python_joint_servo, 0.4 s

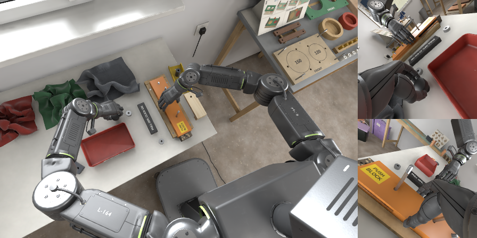R joints 70 16 -91 71 108 -57 -56, 492 43 48, -9 -2 -100, -18 98 0, 65, tips 13 0 105, 18 78 106, 3 77 105, -11 77 102, -23 76 91. L joints 75 54 -103 71 132 -55 -88, 525 296 36, 0 0 -100, -13 99 0, 28, tips 14 -20 104, 17 -62 105, 3 -60 105, -11 -55 102, -23 -57 92. Torso joints 789. Base. Camera 244 231 866, 20 -23 -95, -36 -92 15
right.servo_j([1.226, 0.283, -1.596, 1.236, 1.884, -0.987, -0.972])
right.gripper.move(0.065)
right.move_thumb(0.013, 0.000, 0.105)
right.move_index(0.018, 0.078, 0.106)
right.move_middle(0.003, 0.077, 0.105)
right.move_ring(-0.011, 0.077, 0.102)
right.move_little(-0.023, 0.076, 0.091)
left.servo_j([1.318, 0.950, -1.795, 1.237, 2.304, -0.952, -1.529])
left.gripper.move(0.028)
left.move_thumb(0.014, -0.020, 0.104)
left.move_index(0.017, -0.062, 0.105)
left.move_middle(0.003, -0.060, 0.105)
left.move_ring(-0.011, -0.055, 0.102)
left.move_little(-0.023, -0.057, 0.092)
torso.move(0.789)
base.move(0.000, 0.000, 0.000)

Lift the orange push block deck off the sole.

right.servo_j([1.247, 0.297, -1.590, 1.271, 1.883, -0.997, -0.942])
right.gripper.move(0.049)
right.move_thumb(0.015, 0.036, 0.102)
right.move_index(0.017, 0.058, 0.105)
right.move_middle(0.003, 0.066, 0.104)
right.move_ring(-0.011, 0.071, 0.102)
right.move_little(-0.023, 0.074, 0.092)
left.servo_j([1.316, 0.950, -1.796, 1.238, 2.303, -0.950, -1.529])
left.gripper.move(0.013)
left.move_thumb(0.016, -0.037, 0.099)
left.move_index(0.017, -0.051, 0.103)
left.move_middle(0.003, -0.054, 0.103)
